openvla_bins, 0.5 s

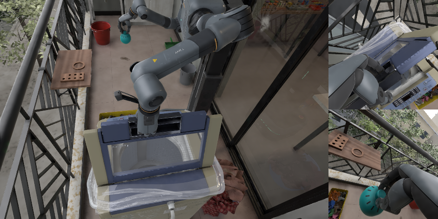R -277 -549 1357, -9 63 77, -97 -22 6, 17, tips 16 28 123, 25 63 125, 6 61 124, -14 43 56. L -85 38 721, -20 -10 97, -7 -99 -12, 38, tips 16 -20 124, 26 -74 125, 6 -74 124, -15 -74 121. Base. Camera 1770, 9 -63 -77

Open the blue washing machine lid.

128 128 128 128 128 128 6 128 128 128 128 128 128 128 128 128 128 128 128 134 142 107 128 128 128 89 128 128 128 128 128 128 128 128 128 128 129 128 128 128 128
